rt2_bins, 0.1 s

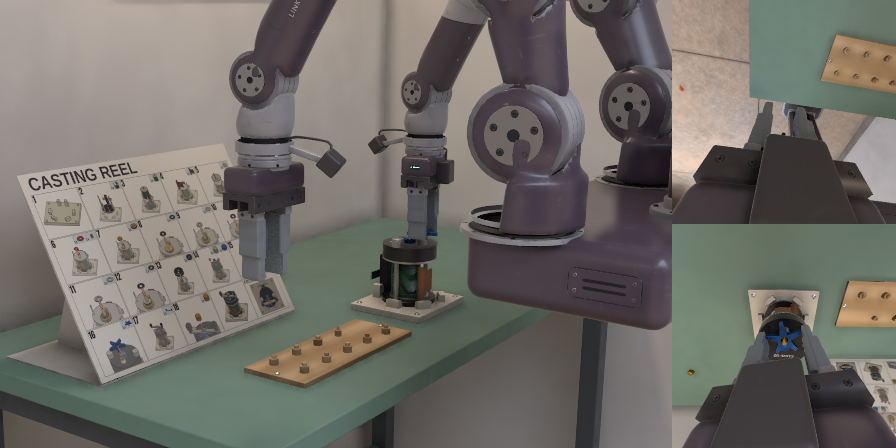R 441 -251 987, -1 0 -100, -22 98 0, 48. L 362 251 1038, 0 0 -100, -1 -100 0, 32. Base. Camera -401 1183 1348, 57 -80 -21, -81 -58 1

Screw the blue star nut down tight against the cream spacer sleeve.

0 128 128 128 128 128 126 83 128 128 128 128 128 128 169 128 128 128
